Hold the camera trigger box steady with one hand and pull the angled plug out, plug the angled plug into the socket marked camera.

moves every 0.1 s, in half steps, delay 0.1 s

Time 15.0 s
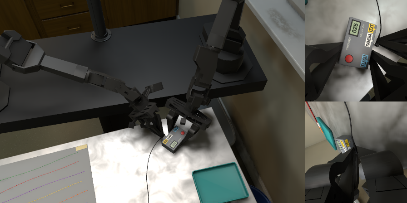C554 R503710368564563456453578542006 L512712364466584457421499562049

R512436416494508485500 L486566584530520486500
R508430401 L481568592531522488500
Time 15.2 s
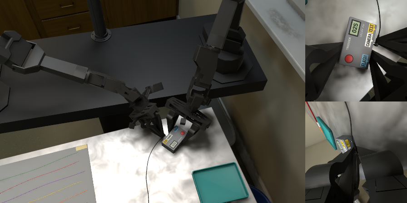C554 R503710368564563456453578543006 L512712364466584458421499562049

R506426391493512483500 L476568598531524488500
R504424387 L472568598
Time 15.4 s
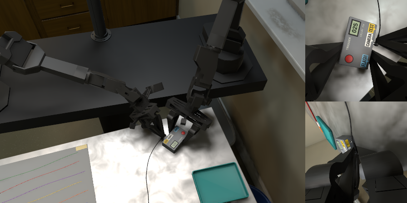C554 R504710368565563456453578542006 L513712364466584458422499562049

R501426391
R502432406494510485500 L479566591528520488500
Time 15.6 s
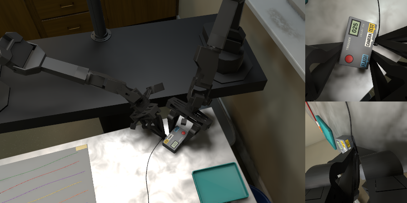C554 R504710367565563456453578542006 L513712364466584458422499562049

R503438424495508486500 L485564582526516489500
R504446441496508488500 L492562572525514490500
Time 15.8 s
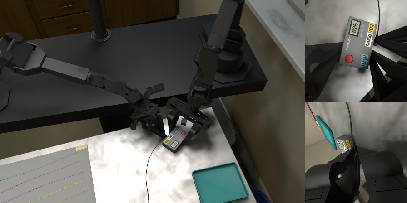C554 R504710367565563457453578542006 L513712364466584458422499562049

R506452459497506490500 L498560563523510491500
R506446484497502490500 L507558554520506491500
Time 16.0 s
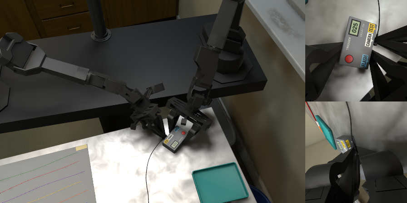C554 R504710367565563457453578542006 L513712364466584458422499562049

R507438507499500488500 L512556548520504491500
R508436511 L514556547
